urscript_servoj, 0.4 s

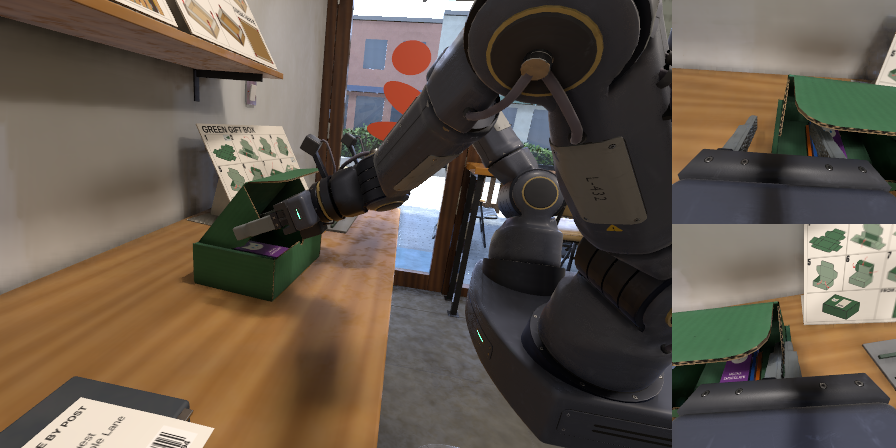R joints 2 36 30 122 -131 61 126, 553 -112 947, 89 -11 -43, -13 -99 -1, 2. L joints 22 42 49 120 -140 54 111, 573 98 947, 89 -10 -44, -10 -99 1, 75. Torso joints 447. Base. Camera 355 634 1125, 15 -95 -28, -98 -18 9
servoj([0.0273, 0.6253, 0.5170, 2.1273, -2.2777, 1.0682, 2.2032]) # right
rq_move(250) # right
servoj([0.3875, 0.7318, 0.8570, 2.0932, -2.4429, 0.9344, 1.9366]) # left
rq_move(81) # left
set_torso([0.447])
set_base([0.000, 0.000, 0.0000])

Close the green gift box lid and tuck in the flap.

servoj([0.0291, 0.6244, 0.5177, 2.1225, -2.2666, 1.0590, 2.1947]) # right
rq_move(254) # right
servoj([0.5194, 0.4899, 0.9536, 2.1932, -2.2057, 0.8288, 1.9720]) # left
set_base([0.000, 0.000, -0.0001])
